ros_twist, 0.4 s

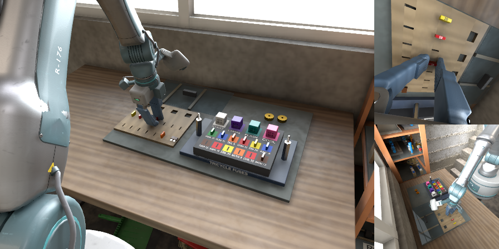R 589 178 30, 19 0 -98, 98 -1 19, 18. Base. Camera -29 -254 559, 71 37 -60, 44 -90 -4

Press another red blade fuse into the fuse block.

twist: {linear: {x: 0.001, y: 0.000, z: 0.014}, angular: {x: 0.00, y: 0.00, z: 0.00}}
gripper: {position: 0.000}
cmd_vel: {linear: {x: 0.000, y: 0.000}, angular: {z: 0.000}}
